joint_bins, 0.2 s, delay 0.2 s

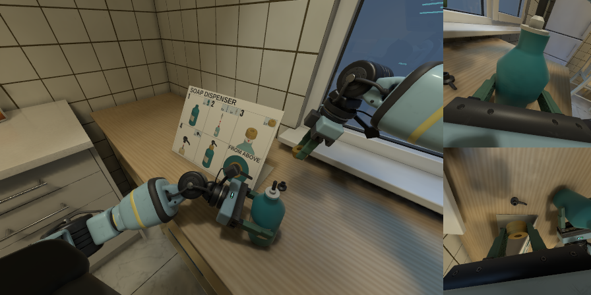R joints 130 9 -91 52 -71 84 -47, 648 -27 183, 2 30 -95, -100 -1 -2, 40. L joints 62 36 -42 112 -82 48 -48, 466 17 82, 9 -96 -25, -100 -9 0, 75. Torso joints 356. Base. Camera 211 35 472, 74 32 -60, 40 -92 0

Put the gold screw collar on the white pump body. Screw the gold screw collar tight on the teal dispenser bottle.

129 123 140 132 147 156 89 70 128 128 128 128 128 128 128 155 128 128 128 128
